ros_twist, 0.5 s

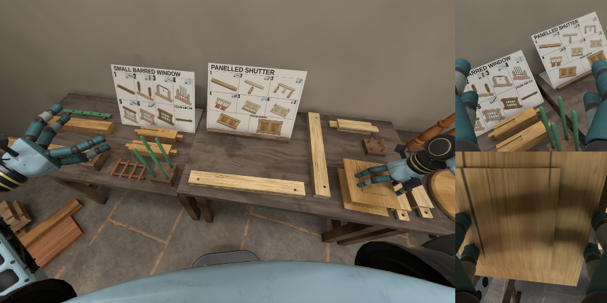R 319 -558 106, 3 11 -99, -29 -95 -11, 112, tips 19 -64 130, 19 64 131, -19 64 131, -19 -64 130. L 437 315 361, 80 -60 -7, -60 -76 -25, 112, tips 19 66 131, 19 -66 131, -19 -66 131, -19 66 131. Base. Camera 123 -9 677, 56 -5 -83, -10 -100 0

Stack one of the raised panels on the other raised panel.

right_twist: {linear: {x: 0.001, y: 0.000, z: -0.026}, angular: {x: 0.02, y: -0.01, z: 0.01}}
right_gripper: {position: 0.097}
right_thumb: {thumb_x: 0.000, thumb_y: 0.000, thumb_z: 0.000}
right_index: {index_x: 0.000, index_y: 0.000, index_z: 0.000}
right_middle: {middle_x: 0.000, middle_y: 0.000, middle_z: 0.000}
right_ring: {ring_x: 0.000, ring_y: 0.000, ring_z: 0.000}
left_twist: {linear: {x: 0.000, y: 0.000, z: 0.000}, angular: {x: 0.00, y: 0.00, z: 0.00}}
left_gripper: {position: 0.112}
left_thumb: {thumb_x: 0.000, thumb_y: 0.000, thumb_z: 0.000}
left_index: {index_x: 0.000, index_y: 0.000, index_z: 0.000}
left_middle: {middle_x: 0.000, middle_y: 0.000, middle_z: 0.000}
left_ring: {ring_x: 0.000, ring_y: 0.000, ring_z: 0.000}
cmd_vel: {linear: {x: 0.000, y: 0.000}, angular: {z: 0.000}}
